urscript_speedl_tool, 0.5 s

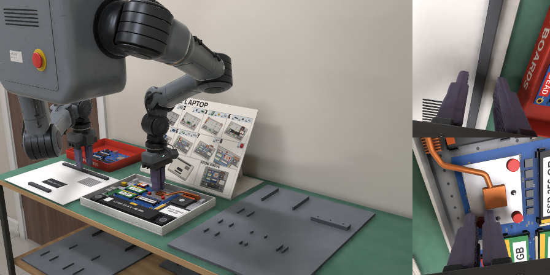R -167 636 1520, 0 100 -1, -61 -1 -79, 10. L -454 628 1729, -1 100 0, 64 0 77, 32. Base. Camera 671, -1 30 95, 100 2 0

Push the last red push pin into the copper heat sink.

speedl(in_tool([0.000, 0.000, -0.013, 0.00, -0.01, 0.01]), a=5) # right
rq_move(186) # right
speedl(in_tool([0.003, 0.000, 0.037, -0.01, -0.01, -0.02]), a=5) # left
rq_move(168) # left
set_base([0.000, 0.000, 0.000])
